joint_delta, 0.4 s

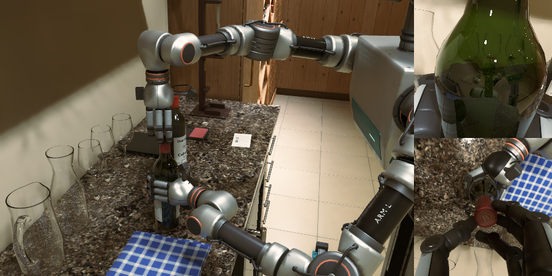R joints 102 -12 -94 45 103 -93 -41, 681 70 302, 0 0 -100, -14 99 0, 21, tips 0 -16 143, 23 20 146, 0 23 146, -23 -6 140. L joints 32 27 -44 85 -143 3 -87, 707 48 151, 82 -58 1, -58 -82 1, 22, tips 0 25 143, 23 -15 144, 0 -15 144, -23 -16 144. Torso joints 830. Base. Camera 493 1013 758, 6 -90 -44, -100 -7 0

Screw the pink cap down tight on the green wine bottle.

R511503477508523510600485t500527485i500480493m500479493r500498499 L499499502502499506498485t500471487i500508499m500510497r500511497 B500500500
